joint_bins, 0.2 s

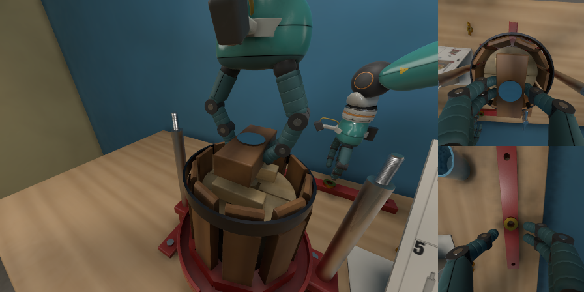R joints 77 53 -85 60 -85 68 -127, 564 -331 77, 0 0 -100, 86 -51 0, 41, tips 0 -30 146, 12 29 147, -12 28 147. L joints 96 29 -72 98 -88 91 149, 381 -40 253, -2 -1 -100, 50 86 -2, 37, tips 0 27 145, 12 -28 146, -12 -28 147. Torso joints 482. Base. Head 0 28. Camera 199 0 345, 88 0 -47, 0 -100 0

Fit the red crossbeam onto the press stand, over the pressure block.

119 117 128 113 127 120 119 108 128 128 128 128 128 128 128 129 128 126 128 126 129 126 126 128 46 128 128 128 128 128 128 128 128 128 128 128 128 128 128 128
